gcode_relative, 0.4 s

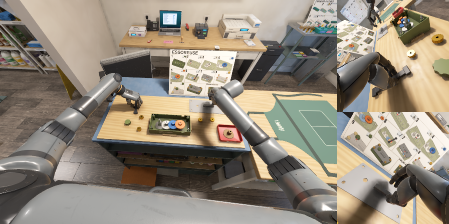R 662 -215 76, 0 0 -100, 100 3 0, 31, tips 16 23 123, 26 70 125, 6 70 125, -13 40 67. L 605 274 29, 0 1 -100, -22 97 1, 7, tips 16 -35 123, 25 -59 125, 6 -59 124, -13 -40 63. Base. Head 6 53. Camera 124 8 644, 60 6 -80, 10 -99 0

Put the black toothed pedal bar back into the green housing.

T1 G91 G1 X0.0 Y0.0 Z0.0 A0.0 B0.0 C0.0 S31.3
T2 G91 G1 X-9.1 Y-20.3 Z44.5 A0.0 B0.0 C-1.0 S0.0
T2 M100 (ring) -0.1 0.0 -3.1
